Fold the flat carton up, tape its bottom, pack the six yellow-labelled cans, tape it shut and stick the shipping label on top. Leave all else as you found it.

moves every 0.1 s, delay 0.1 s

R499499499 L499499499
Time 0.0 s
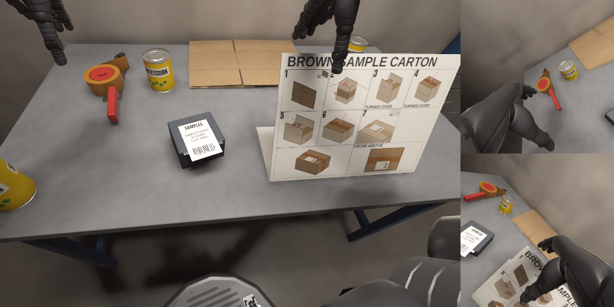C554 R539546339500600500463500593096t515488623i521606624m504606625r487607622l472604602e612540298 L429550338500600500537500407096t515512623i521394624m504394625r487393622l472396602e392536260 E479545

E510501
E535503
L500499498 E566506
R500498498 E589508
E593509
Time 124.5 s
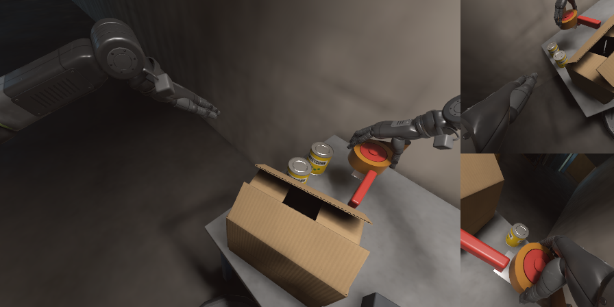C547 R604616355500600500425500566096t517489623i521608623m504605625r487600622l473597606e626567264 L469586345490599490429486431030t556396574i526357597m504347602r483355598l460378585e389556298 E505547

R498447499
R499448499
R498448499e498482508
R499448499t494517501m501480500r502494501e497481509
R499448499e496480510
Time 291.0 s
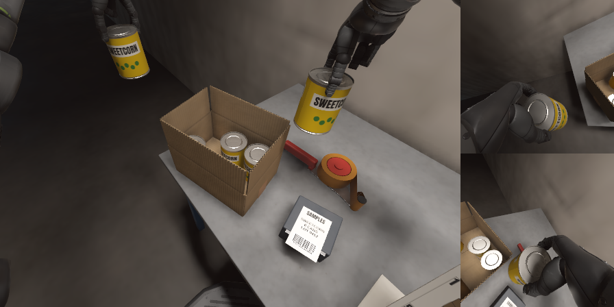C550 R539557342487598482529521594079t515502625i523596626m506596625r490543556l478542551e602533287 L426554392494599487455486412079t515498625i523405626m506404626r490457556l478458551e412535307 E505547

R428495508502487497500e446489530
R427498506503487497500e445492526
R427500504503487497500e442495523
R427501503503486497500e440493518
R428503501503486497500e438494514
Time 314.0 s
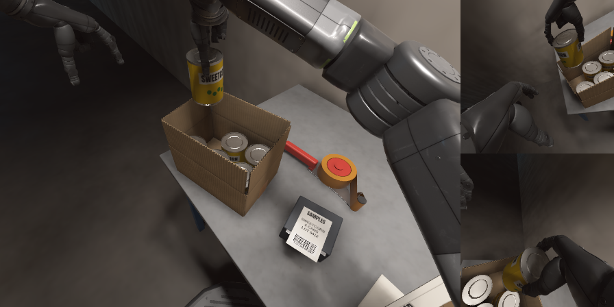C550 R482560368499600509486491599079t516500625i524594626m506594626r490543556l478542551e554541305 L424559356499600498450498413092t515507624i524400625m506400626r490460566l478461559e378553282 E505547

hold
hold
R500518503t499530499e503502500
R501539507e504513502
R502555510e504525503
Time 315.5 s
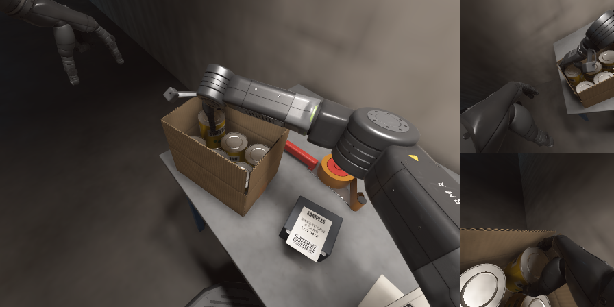C550 R482613374499600509486491599079t515500625i524594626m506594626r490543556l478542551e556567305 L424559356499600498450498413092t515507624i524400625m506400626r490460566l478461559e378553282 E505547

R501521498e496512498
R501515499e497508498
R502512499e497507499
R501507499e497504499
hold
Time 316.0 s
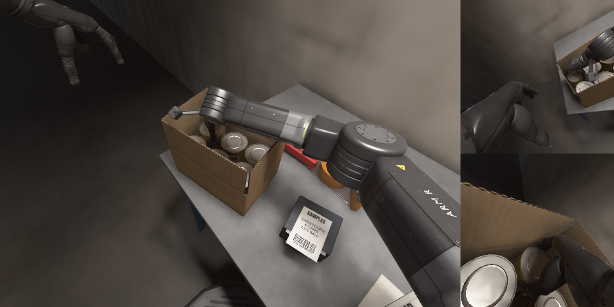C550 R482623374499600509486491599079t515500625i524594626m506594626r490543556l478542551e555572304 L424559356499600498450498413092t515507624i524400625m506400626r490460566l478461559e378553282 E505547

Rt503530499
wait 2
R502499499t501515501i499492501m500494500
Rt499500500i500500501m500500501
Rt499499500i500501500m500501500
Rt500499500i500501500m500502500
Rt500499501i500502500m500502500
Rt500498501i500503500m500503500
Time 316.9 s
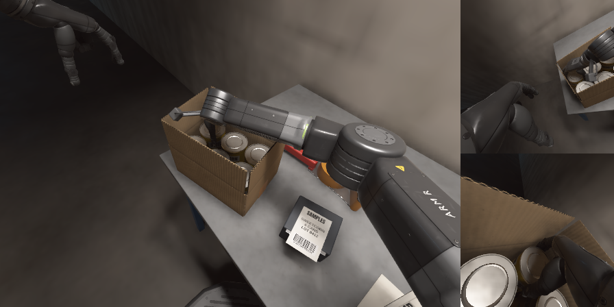C550 R482623374499600509486491599083t515498625i524596626m507596626r490543556l478542551e555572304 L424559356499600498450498413092t515507624i524400625m506400626r490460566l478461559e378553282 E505547

R501499499m499503499
Rm499503499
R501493500i500502499m499503499
R501483500m499504500
R501468499i500502500
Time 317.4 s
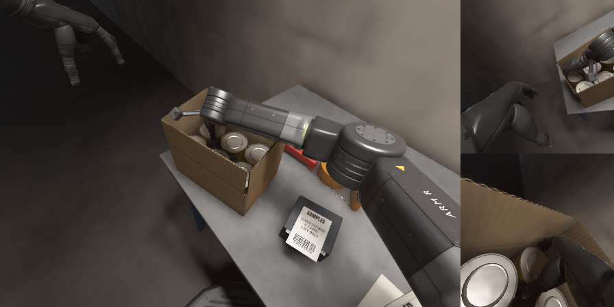C550 R482621374499600509486491599086t515496625i524597626m507597626r490543556l478542551e556571305 L424559356499600498450498413092t515507624i524400625m506400626r490460566l478461559e378553282 E505547

R501453497t500501500i500503500
R502444496m498503499e503471505
R501440494e502467504
R501440493i500499500m500501500e500467503
R501439493t500499500m501500500r500499502l500499501e498468502
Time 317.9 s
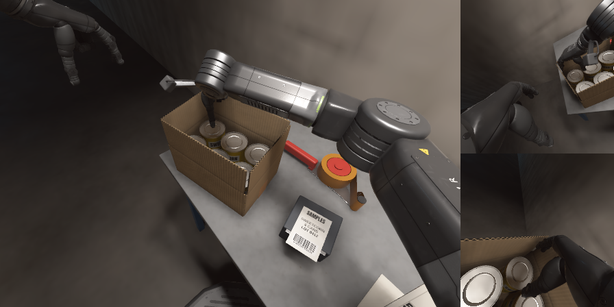C550 R482596372499600509486491599088t515497625i524599626m505601626r490543556l478542551e557558306 L424559356499600498450498413092t515507624i524400625m506400626r490460566l478461559e377553282 E505547

R501439495t500498500i500500499r500500504l501497503e495468501
R501439497t500498500i500501500r500499505l500499504e491467500
R500450498t500498500r500499503l500499503
R501473498i500501500r500497504l500500506
Rr500498504
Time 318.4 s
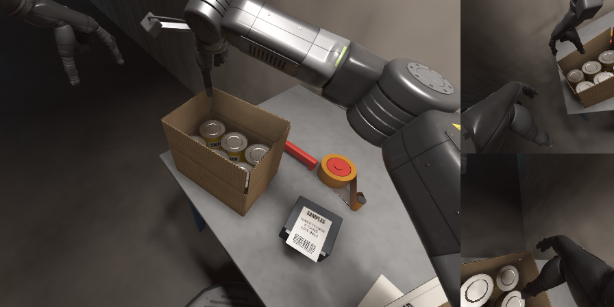C550 R482572371499600509486491599091t515494625i524600626m506600626r490542561l478540555e556546306 L424559356499600498450498413092t515507624i524400625m506400626r490460566l478461559e378553282 E505547

Rr500499505
Rr500500502l501500501
Rr500500502
hold
R502499498
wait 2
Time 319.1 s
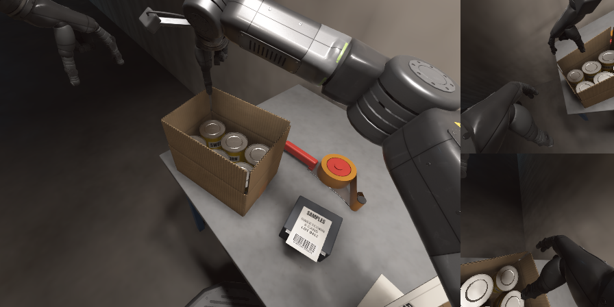C550 R483572371499600509486491599092t515494625i524600625m506600626r490540566l479539559e556545306 L424559356499600498450498413092t515507624i524400625m506400626r490460566l478461559e378553282 E505547

hold
hold
Lt517491502i501493497m500497500r500500501
Lt547463495i501478490m500482498r500500517l500501506
Lt558434478i502467481m499463489r496473548l496492530
Lt539416459i502469479m499455479r492422547l487457544
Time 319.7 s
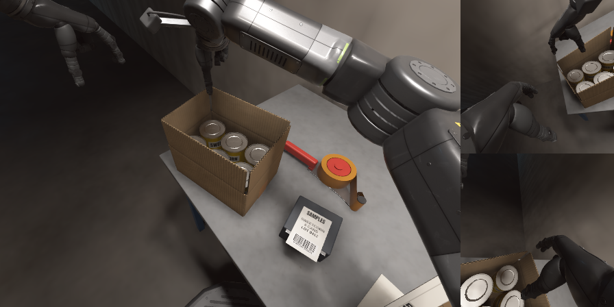C550 R483572371499600509486491599092t515494625i524600625m506600626r490540566l479539559e556545306 L424559356499600498450498413086t547488625i525386620m506389625r490461576l479462563e378553282 E505547

Lt499422454m499471485r493402517l480422523
Lt480449468m499486490r496424488l483430500
Lt485478486i500494493m499493493r500467482l493458484
Lt491493496i500495495r500490491l500485488
Ri500501500 Lt495498500r500494494l501492493
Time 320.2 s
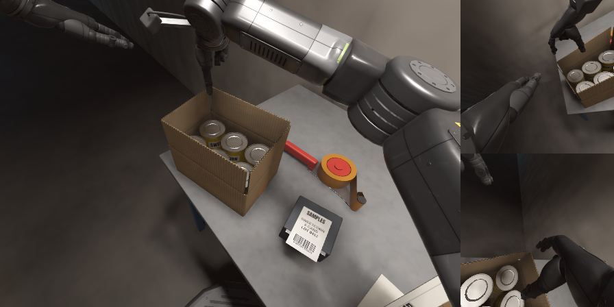C550 R483572371499600509486491599092t515494625i524600625m506600626r490540566l479539559e556545306 L424559356499600498450498413029t560399576i526360601m505350606r482361604l459385592e378553282 E505547

Rt517510502i500508497m500503500r500500501 Lt496498500
Rt546536495i501522490m500517498r500498514l500498505 Lt498498499r500497497
Rt558565478i502532481m499534491r496524546l497506528 Ll500500499
Rt539583459i502531479m498543482r492575548l487540544 Ll500499499
Rt499578454m498534480r492605514l479577525 Ll500500499
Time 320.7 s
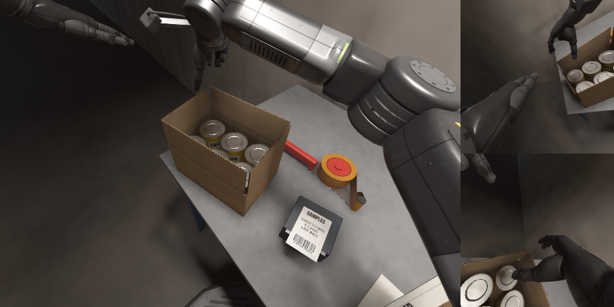C550 R483572371499600509486491599073t570538615i525626612m506626621r489546599l481541577e556545306 L424559356499600498450498413030t556396574i527356597m504347602r482355597l460377585e378553282 E505547

Rl482572502 Ll500501500
Rt480524486i501506494m500508492l495544485 Ll500501501
Ri501504495r500509491l500512491
Rt495503499l501507494
Ri500502497 B498504494
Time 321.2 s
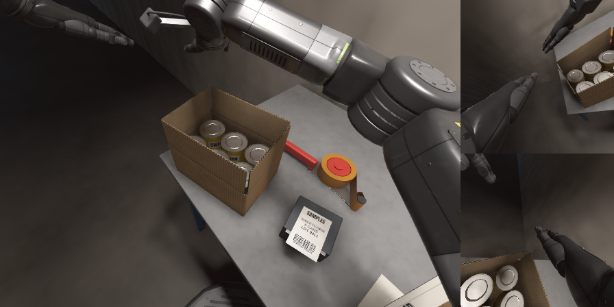C550 R483572371499600509486491599031t558603575i527643598m504653603r482644599l459617591e556545306 L424559356499600498450498413030t556396574i527356597m504347602r482355597l460377585e378553282 E505547

Rt499501499i500502497l500504496 B496511484
Rl500502498 B493521471
R498498498 B491529459
Rt501500500 B488537448
B486544439
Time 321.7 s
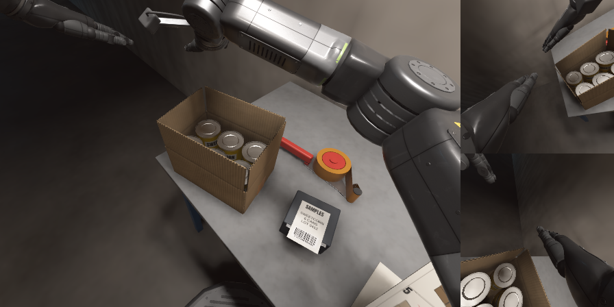C550 R482572371499600509486491599028t556604574i526641600m504653602r482644598l460623585e554545304 L423559356499600498450498413030t556396574i527356597m504347602r482355597l460377585e376553284 E505547

B485550432
B484554425
Rt498501500 B483557419
B483559417
B483559418
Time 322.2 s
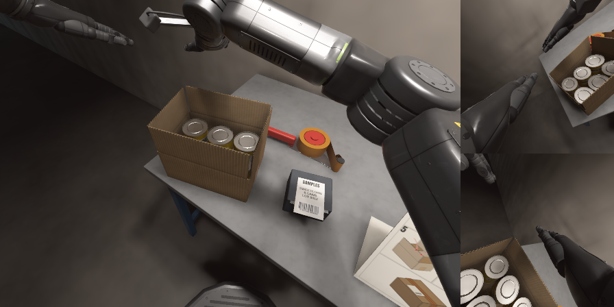C550 R482572371499600509486491599029t557603574i526641600m504653602r482644598l460623585e555545306 L423559356499600498450498413030t556396574i527356597m504347602r482355597l460377585e377553282 E505547

Rt500500501 B483559418
Rt501499500 B484556421
B485552427
Rt499501500 B486548434
B487542442
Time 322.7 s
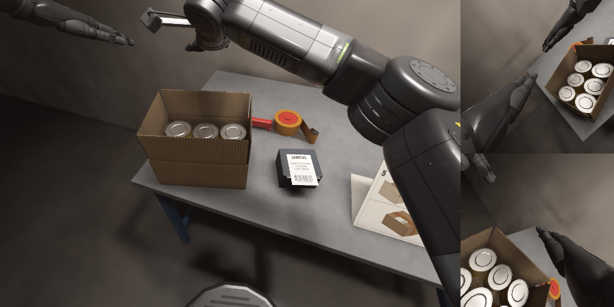C550 R483572371499600509486491599030t558603574i526641600m504653602r482644598l460623585e556545305 L424559357499600498450498413030t556396574i527356597m504347602r482355597l460377585e377553285 E505547

Rt499500500 B489534452
B491526463
Rt501500500 B494517475
Rt500501500 B497508488
hold
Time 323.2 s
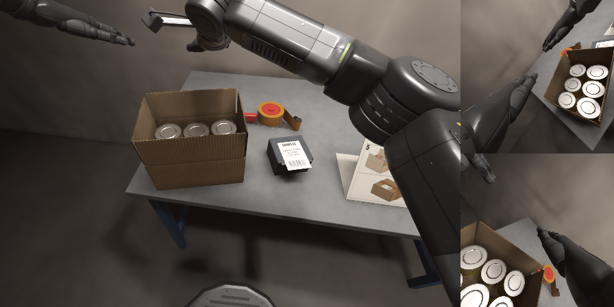C550 R484572371499600509486491599029t557604574i526641600m504653602r482644598l460623585e557546306 L424559356499600498450498413030t556396574i527356597m504347602r482355597l460377585e379553283 E505547

R502499499
hold
hold
R519502491496492498500 L488511500501510499500
R540506484493483496500 L479523502501520499500
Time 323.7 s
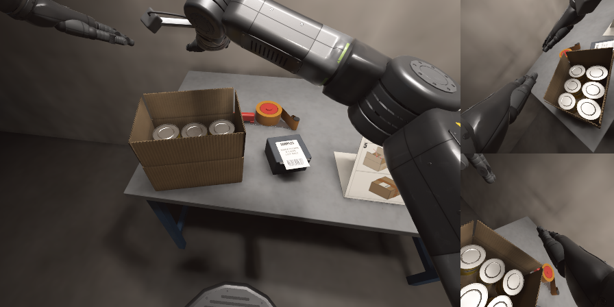C550 R483572371499600509485491599028t555604574i526641600m505653602r482644598l460623585e558546306 L424559356499600498450498414030t556396574i527356597m504347602r482355597l460377585e377554282 E505547

R556508480490478494500 L473532503501527498500
R555508478490477494500 L474531503501527498500
R553507478489477494500 L473531503502527498500
R552508478489477494500e541506487 L471531502502527498500
R552508479489477494500 L472531502502527498500
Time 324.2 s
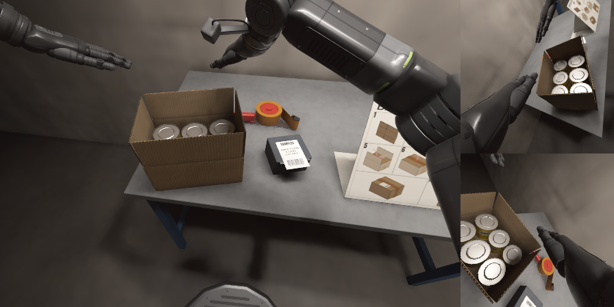C550 R505576362507600495455507589028t556604574i526641600m505653602r482644598l460623585e577550303 L412573358502600500420501440030t556396574i526356597m504347602r482355597l460377585e375559279 E505547

R553508479490478494500 L472531503501527499500
R554509478489478494500 L473531504501527499500
R550508479490479495500 L475529503501525499500
R533505485493485496500 L484519501501517499500
R515501493
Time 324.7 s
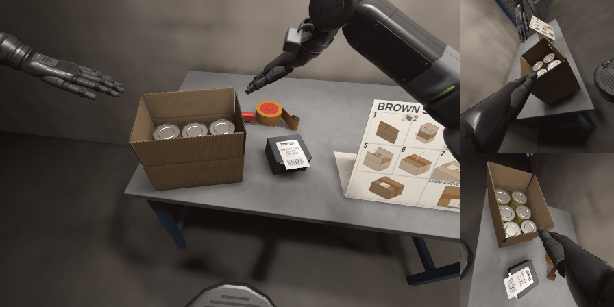C550 R530580352521597484427526564028t556604574i526641600m505653602r482644598l460623585e593553297 L398589360506600501402506481030t556396574i526356597m504347602r482355597l460377585e381563286 E505547

hold
hold
hold
hold
hold
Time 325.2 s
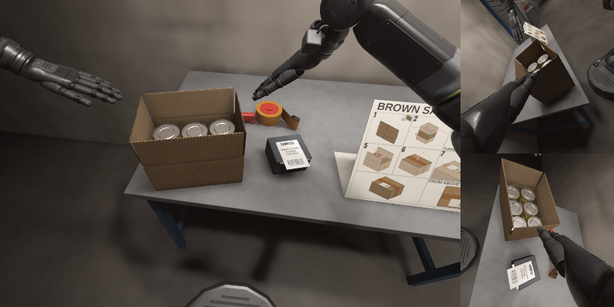C550 R534581350524596483424529558028t556604574i526641600m505653602r482644598l460623585e595554296 L396591360506600501401506487030t556396574i526356597m504347602r482355597l460377585e382563288 E505547

R502499499 L503498500
R502499499 L503498500
L503498499
hold
hold
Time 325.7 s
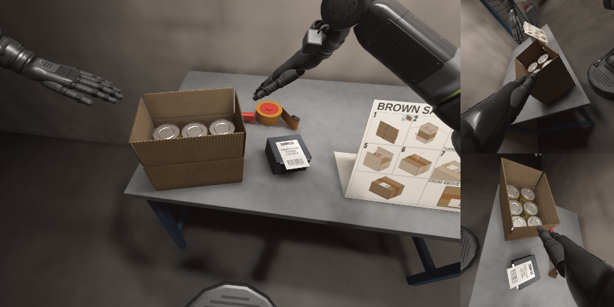C550 R534581351524596483424529558028t556604574i526641600m505653602r482644598l460623585e595553296 L397591360506600501401506487030t556396574i526356597m504347602r482355597l460377585e383562288 E505547

L501498499
R501503499 L501502499
R499520498 L503521500501500499500
R495538498 L506540500501500497500
R487541497e497518501 L512545500500500495500e500520495
R479529497499500499500 L519534501500500494500
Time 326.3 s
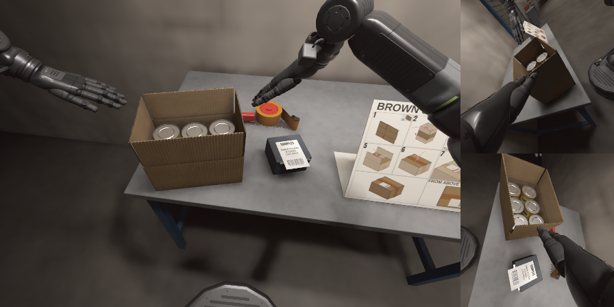C550 R533590350524596482424529558028t556604574i526641600m505653602r482644598l460623585e595559296 L398601361508600501401509487030t556396574i526356597m504347602r482355597l460377585e382568287 E505547

R471513496498500498500 L526518502501500496500
R467504495498500497500 L530507502501500497500
R464501495497500496500i501502497 L533502503
R464505496496500495500i502503496 L534505503
R467512497495500494500 L534512503501500498500
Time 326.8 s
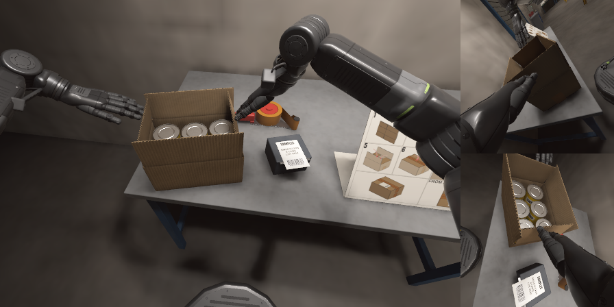C550 R520596349527594479426534558027t556604574i524639602m505653602r482644598l460623585e586559300 L409608362514599502402514487029t556396574i526356597m504348604r482355597l460377585e383572286 E505547

R473516498494499493500i505505493 L532519503501500497500
R480519499494499492500i504505493 L528525502501501496500m500496496
R487519500494499492500m501501499 L525528502500501495500m500496496
R493518500495500493500i500503496 L525530502500500494500
R497514500496500495500m501501499 L529528502501500493500m501498497
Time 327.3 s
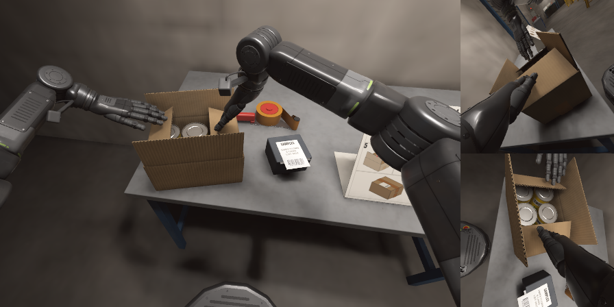C550 R508604348539587471431548554029t556604574i528642600m504654602r482644598l460623585e568560305 L424619364522598503403522487031t556396574i526356597m504344599r482355597l460377585e388581287 E505547

R500508500497500497500i499502497m500499500 L536522503501500492500e513516503
L543516504501501491500i500499499e516515505
L544511504501500492500i500499499m500503503e516514507
L542509503501500494500i501500499m499503504e516514506
L539507503501500495500e515511506
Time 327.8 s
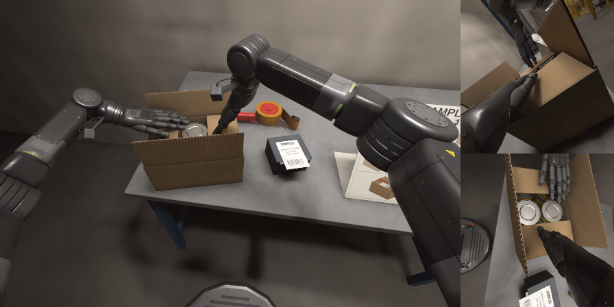C550 R507607348541586468433552553029t556604574i526641600m505654600r482644598l460623585e566561306 L441628366535593504407536488032t556396574i527355595m505344598r482355597l460377584e393588289 E505547

L538505504501500495500i500500499
L537505504501500496500i500499498m500501501
L534504503501500496500t499501501i500499498
Rm500499502 L523503501
L510501500t500501501
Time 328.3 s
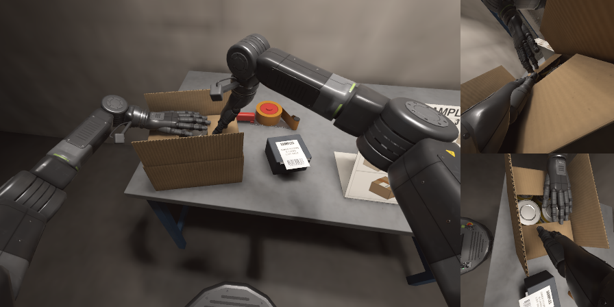C550 R507606348541586468432552553029t556604574i526641600m505654600r482644598l460623585e566561306 L459630369543590505411543489028t556396574i527358599m504347602r482355597l460377585e401593292 E505547

Li500499499
Rm499498503 L501500499t503501501i500498497
Li500500499
R502488498500500500500m500497503 Lt499500500i500499499
R502467496502501502500m500499501e506482500 Lt497499500
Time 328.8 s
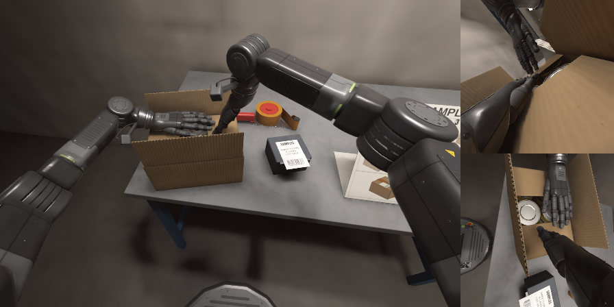C550 R507606348541586468433552553029t556604574i526641600m504654601r482644598l460623585e566561306 L462631369544590505411544489030t558397575i526359600m504347602r482355597l460377585e402593292 E505547

R501451489505504505500m500499501 Li500498497
R499449478508508509500m500501499 Lt498499500i500499498
R496459469510511511500 Li500499498
R494468464511513511500 Lt499499499
R492481460510513510500 Lt500499499
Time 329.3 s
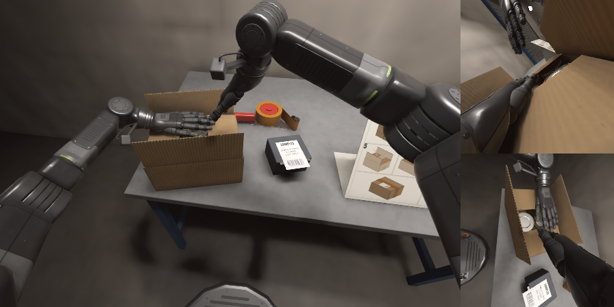C550 R505587340527593476434536566028t556604574i526641600m504653603r482644598l460623585e578554303 L462631369544589506411545489029t554396575i526357598m504347602r482355597l460377585e402593292 E505547

R490494455510514509500 Lt501500499i500499497
R489504450510516508500e514505495 Li500499497
R488511447510517507500e508505497 Li501499497
R488515447510516507500 Lt498499500i501498496
R487519448509515506500 Lt500500501i501498495
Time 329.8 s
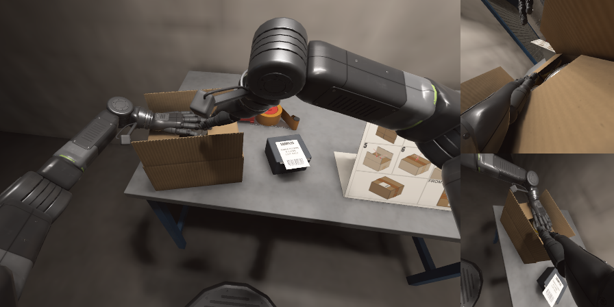C550 R499586320510599488448516584028t556604574i526641600m504653603r482644598l460623585e584555301 L461631369544589506411545488029t555396574i526357597m504347602r482355597l460377585e402593292 E505547

R490527459507512505500 Li501497494
R494537477504508503500 Lt501501501i501497493
R498535500 Li501496493
R498521519 Li500498496
R498507531 Li499502504r500501502
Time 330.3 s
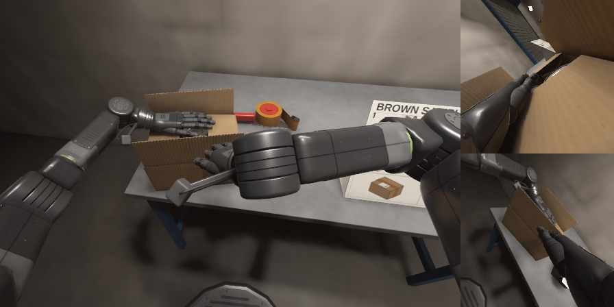C550 R495601306502600497462503593028t556604574i526641600m504653603r482644598l460623585e580564302 L462631369544589506411545489031t555396575i528353592m504346601r482354596l460377585e403593293 E505547

R497503535e502498500 Li499504507
R497506535m500501499e501499500 L500500499r500502502
R497510535 L499498499m500501502r500503503
R498512529 L496487499500500504500t501500499r500503503
R499513521m500504496 L490471500499500508500m500501500r500501500
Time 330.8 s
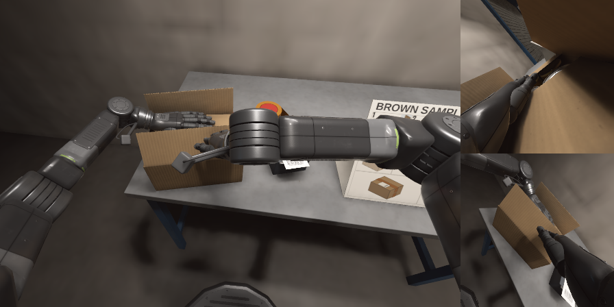C550 R493604323501600499462501593026t556604574i526641600m503650606r482644598l460623585e581565303 L461630370544590506411544489030t556396575i527356597m504346602r482356598l460377585e401593294 E505547

R498511512m502503496 L485457500498499511500t500500499r500499499
R498510507m504502497 L484451497497496513500t499500500
R499511506 L485452493496493514500m500501500
R499512506m505499501 L488457492496490515500m500501500e479469498
R499513507m506499502 L489462492495488515500m500496495
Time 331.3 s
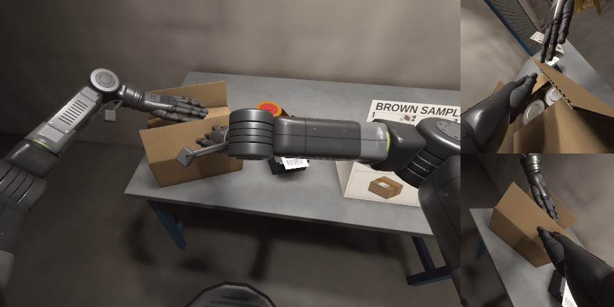C550 R492607328500600501463499593030t556604574i526641600m500657596r482644598l460623585e580568302 L454610367524597504405525481028t555396574i527356597m504351608r482355598l460377585e392580293 E505547

R498514508m507498503 L490464492495486515500
R498515508m507496505 L491465493495486515500
R498515507m508494508 L491466493494486515500
R498515506m509492511 L493468495493486513500m500501500
R499515506m509490515 L494471498492485511500
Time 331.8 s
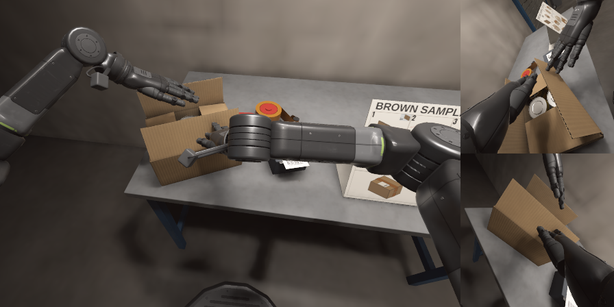C550 R492611331499600503464497593033t556604574i526641600m499663588r482644598l460623585e580570302 L448593363499600498409498458029t555396574i527356597m504349606r482355598l460377585e388566294 E505547

R499516505m510488516 L498478502491485509500m500497496
R499516504m510486519 L501483506489484507500
R499515503m511485520 L504488509488484505500
R499516503m511482523 L505491511488484503500
R498517504m511481524 L505492511488484503500
